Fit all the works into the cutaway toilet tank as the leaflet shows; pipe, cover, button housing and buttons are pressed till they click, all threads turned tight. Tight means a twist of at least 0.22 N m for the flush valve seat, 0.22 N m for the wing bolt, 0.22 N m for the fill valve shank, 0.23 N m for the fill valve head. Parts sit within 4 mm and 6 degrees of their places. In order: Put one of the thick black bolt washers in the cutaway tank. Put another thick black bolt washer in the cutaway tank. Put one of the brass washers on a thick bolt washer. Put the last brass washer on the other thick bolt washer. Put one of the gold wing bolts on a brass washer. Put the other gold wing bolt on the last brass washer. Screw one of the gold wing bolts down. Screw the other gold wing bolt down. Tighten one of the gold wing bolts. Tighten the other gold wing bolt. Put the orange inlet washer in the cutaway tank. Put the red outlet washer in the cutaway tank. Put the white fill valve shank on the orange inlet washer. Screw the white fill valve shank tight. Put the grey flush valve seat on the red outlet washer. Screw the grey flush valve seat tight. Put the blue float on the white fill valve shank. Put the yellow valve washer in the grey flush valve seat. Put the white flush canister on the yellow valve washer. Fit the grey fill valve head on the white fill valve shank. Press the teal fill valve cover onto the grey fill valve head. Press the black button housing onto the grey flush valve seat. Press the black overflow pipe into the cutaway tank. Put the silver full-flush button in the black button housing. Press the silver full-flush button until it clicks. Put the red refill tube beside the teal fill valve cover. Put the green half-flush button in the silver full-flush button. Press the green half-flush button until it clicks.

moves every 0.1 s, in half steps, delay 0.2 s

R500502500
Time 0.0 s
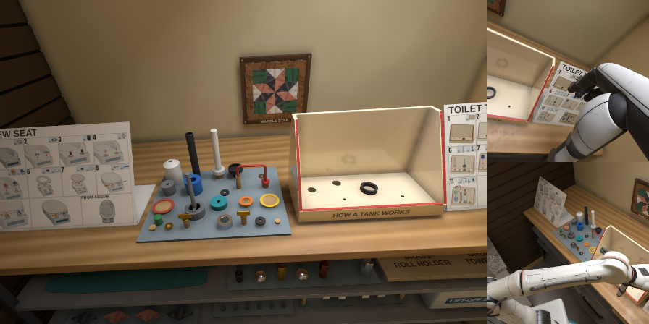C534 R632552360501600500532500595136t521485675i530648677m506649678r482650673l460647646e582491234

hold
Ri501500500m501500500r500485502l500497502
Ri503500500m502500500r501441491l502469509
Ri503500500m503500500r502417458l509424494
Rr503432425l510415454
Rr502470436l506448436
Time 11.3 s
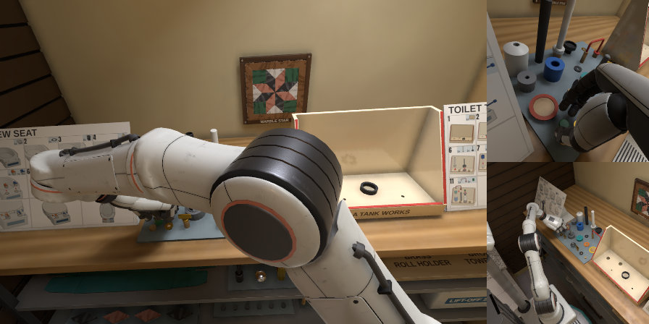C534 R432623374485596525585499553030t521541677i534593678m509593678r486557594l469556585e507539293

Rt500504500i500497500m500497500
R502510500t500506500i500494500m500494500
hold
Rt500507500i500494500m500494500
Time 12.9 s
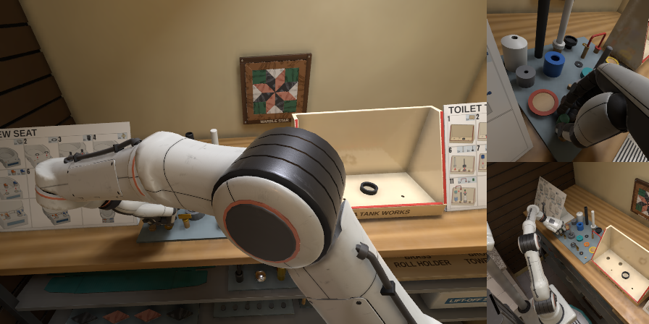C534 R432624373483595525585501553013t522547677i534582678m509581678r486557587l470557578e507539293

R506492500
R510472497502502498500r500501496l500501497
R527446486502504498500t501512497i499494498l500501497
R550436472500508500500t501510498i499495499m500496498r499502498l500501498
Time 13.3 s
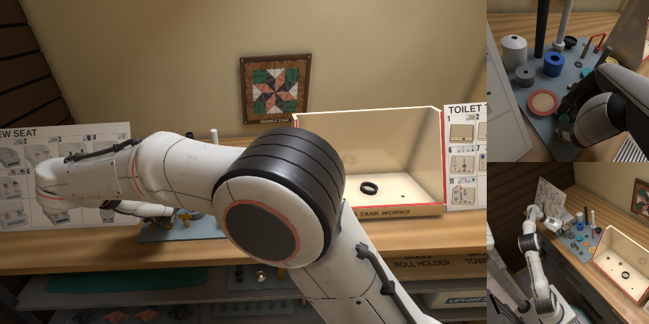C534 R433623373484595525585501553012t521548677i534582678m509581678r486558583l470558575e508538292

R575446462500510500500t501511497r499502499
R589468461500512498500t501512497i499494498m500495498r499502499
R592502468500510498500t501513497
R589532481500508498500i499493497m499494497r500501499
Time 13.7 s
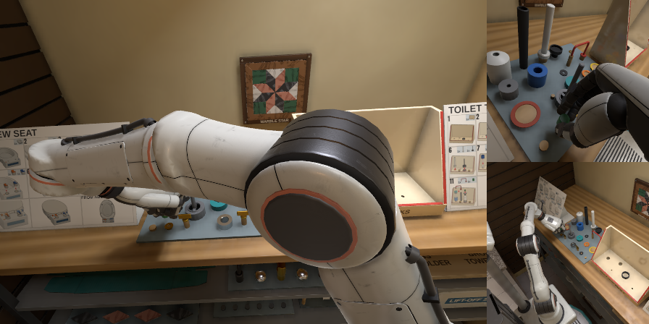C534 R444611367485595527588500548013t522548677i534582679m509582678r486560580l469559573e521530286

R562552493
R532554501
R512534503
hold
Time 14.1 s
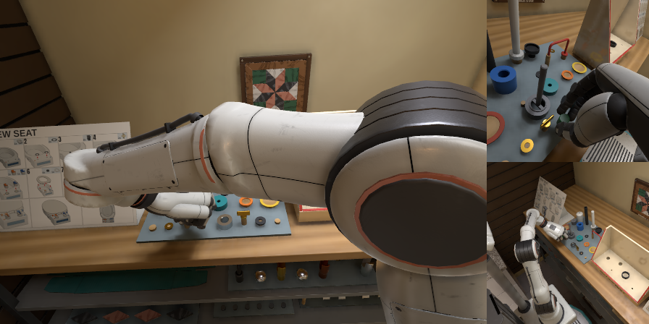C534 R460618364486595528590500544012t522548678i534582678m508581678r486561580l469559573e528527284

hold
Rt501510497i499495499m500496498
R502504500
R500512500
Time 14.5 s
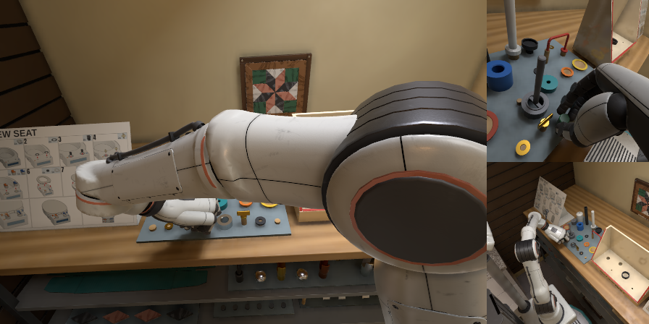C534 R460621364487595527590500544012t522548678i534582678m508581678r486561580l469559572e528527284

R498520498i498494498
R500520498
R502514500
R502508500
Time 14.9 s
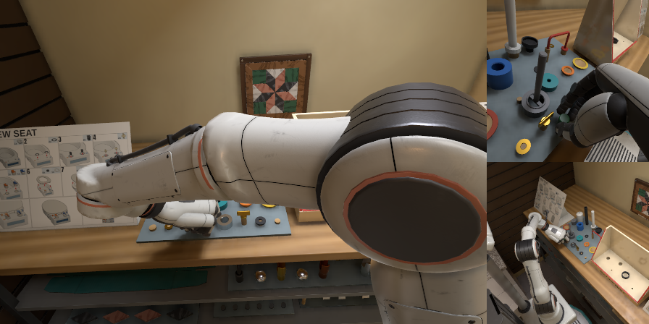C534 R460623364487595527590499544013t522548677i534582679m509582678r486561580l469559572e527528285

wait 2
Rt501505499i500497499m500498499
Rt499500500i500499500m500499500
Rt500499500i500501500m500501500
Rt500498500i499502500m500502500
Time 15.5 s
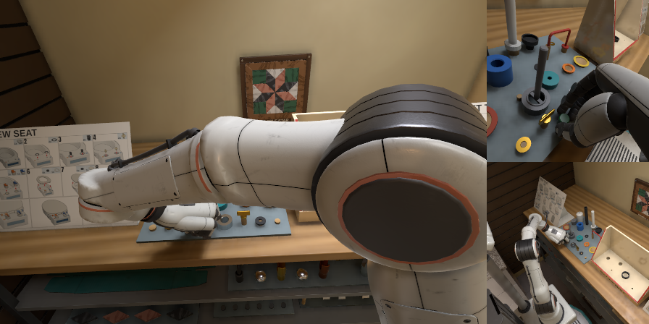C534 R460624364487595527590500544014t522547678i534583679m509582678r486561580l469559572e526528285

Rt500498500i500502500m500503500
Rt500497500i500503500m500503500
Rt500494500i500508500m500508500r500500504l501498503
Rt500495499m500508500r500499506l501496505
Rt500497499r500495507l501498507
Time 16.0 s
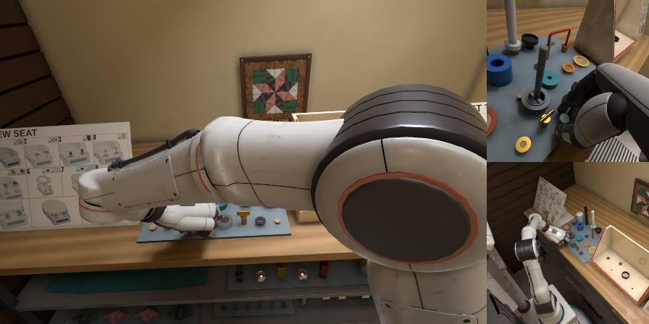C534 R460625364487595527590499544021t521544678i534586679m509585678r486561580l469559573e526528285

Ri500502499r500498508l500499504
Rr500499507l500500502
Rl501500502
R502490500r500500503l501500502
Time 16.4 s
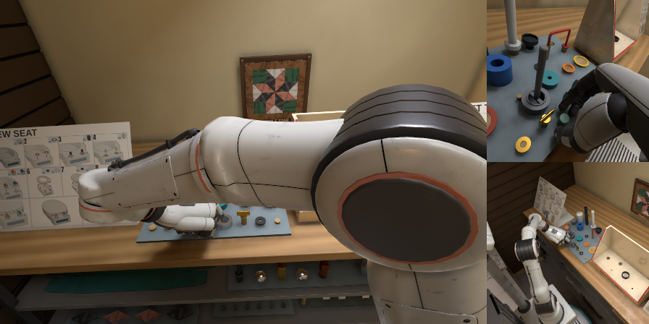C534 R460625364487595527590499544031t521540677i534593678m509593678r486557589l469556580e526528285

R502470500500498500500t500501500l501500502
R500450500498490498500t500505500i500496500m500495500l500500504
R500438500496478496500
R502434500495470492500t500504500i500496500
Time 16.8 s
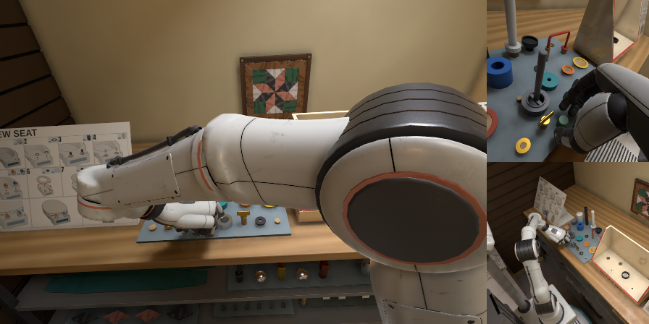C534 R460620364487595527589499545031t521540677i534593678m509593678r486557594l470556582e529527283

R502436498495464492500i499500500l501500500
R502444498495464492500t500505499i500498500m500497499r500500498l501500498
R502446500495466492500t500501500i500501500m500499500r500499500l501500500
R500448502495464492500t500503499i500498500m500498499r500500499l500500499
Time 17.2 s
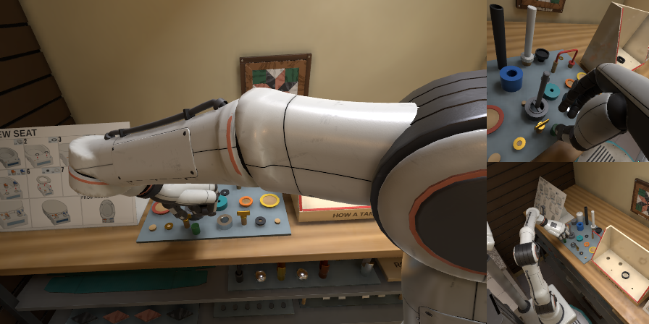C534 R460606363487597520576497565022t522545677i533589678m509588678r486557594l470556585e538524279

R500448504495464492500t500498500i500499500m500501500r500500501l500500501
R501450508495466492500
R501454514495466492500
R500456522498464494500
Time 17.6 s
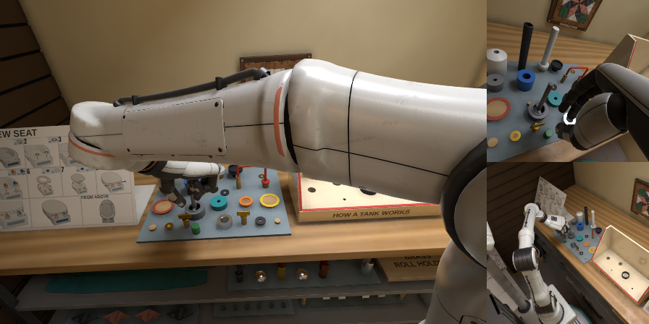C534 R460594364489599513556496583019t522547676i533588678m509586677r486557593l470556584e544523277

R498458528498464494500
R497464536495466492500
R496474545495466492500
R494488553496466494500
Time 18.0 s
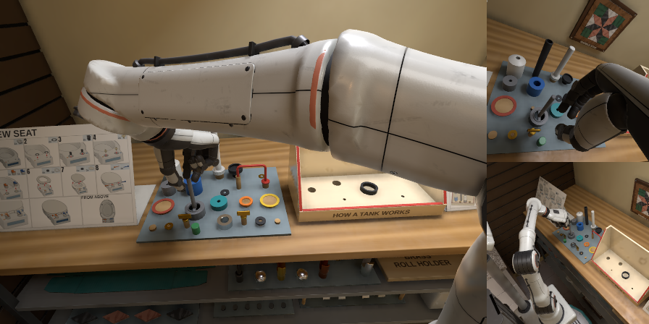C534 R460585368492599507532496595020t521546676i534587678m509587677r486557594l470556585e546523276

R493506559496466494500
R492524551498470494500
R495534537498476496500
R497532518500484500500
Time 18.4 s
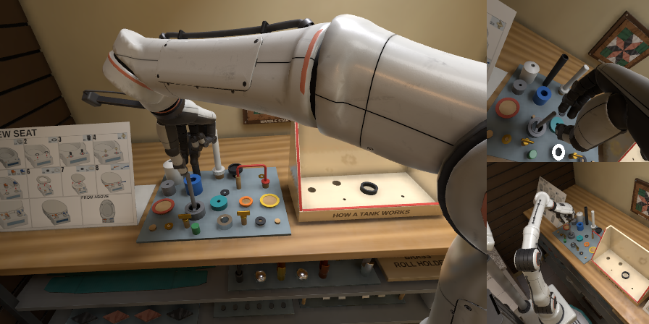C534 R459583380498600501506500600020t522546676i534587678m509587677r486557594l470556585e542524281

hold
hold
hold
hold
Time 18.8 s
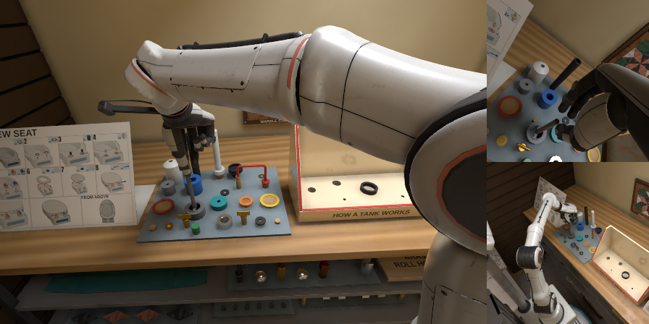C534 R458588383499600500496500600020t522546676i534587678m509587677r486557594l470556585e542524282

hold
R502504500
hold
hold
R500502498
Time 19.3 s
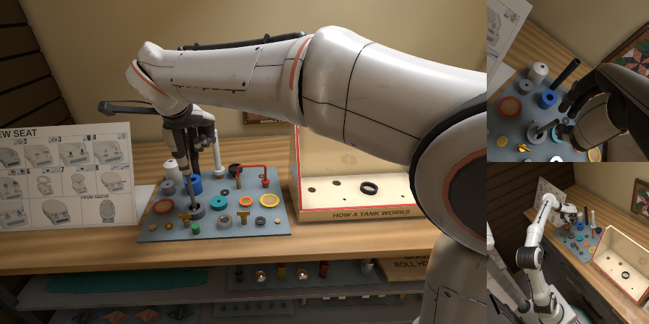C534 R458588383499600500497500600020t522546676i534587678m509587677r486557594l470556585e542524282

hold
R502504500
R502516500
R500528498502500498500
R500534498
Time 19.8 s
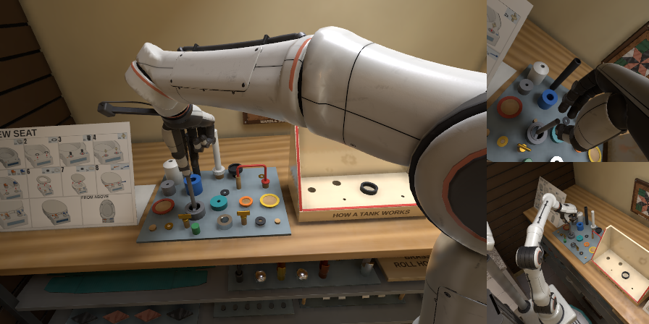C534 R458589383499600500497500600020t522546676i534587678m509587677r486557594l470556585e542524282

R500530498
R502524498
R500516500
hold
